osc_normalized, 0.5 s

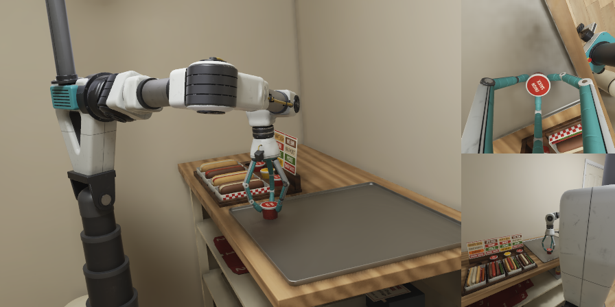R 309 -437 43, 0 0 -100, -1 100 0, 46, tips 0 -29 199, 25 14 199, -26 15 199. Base. Camera -625 -1296 504, 67 71 -23, 71 -70 -10

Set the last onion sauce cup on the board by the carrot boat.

[-0.004, 0.002, 0.294, 0.000, 0.000, 0.000, 0.64, 0.000, 0.000, 0.000, 0.000, 0.000, 0.000, 0.000, 0.000, 0.000, 0.000, 0.000, 0.000]
